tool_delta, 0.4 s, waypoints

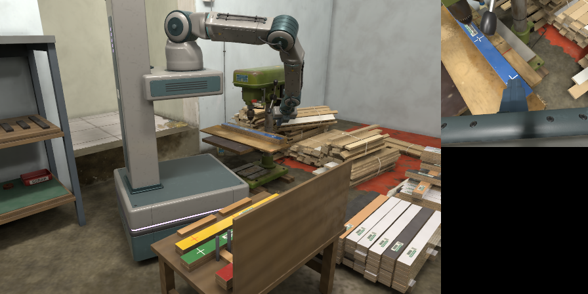R 286 420 1557, -12 71 69, 99 3 13, 0. Base. Camera 831, 0 33 94, 100 1 0

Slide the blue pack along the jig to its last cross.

R433525522479485519501 B500500500
